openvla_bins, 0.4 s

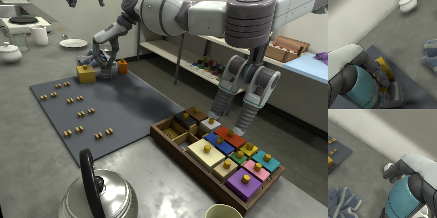R -358 -499 974, -10 82 56, -76 30 -57, 119, tips 21 -14 152, 30 130 154, 6 130 155. L -245 -201 888, -11 82 56, 90 -16 40, 7, tips 22 -43 153, 33 -71 155, 9 -69 154. Base. Camera 1339, 10 -82 -56

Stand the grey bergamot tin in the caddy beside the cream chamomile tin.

128 128 128 128 128 128 255 128 128 128 128 128 128 128 128 128 130 113 118 128 128 128 0 128 130 129 128 129 128 128 127 128 128 128 128
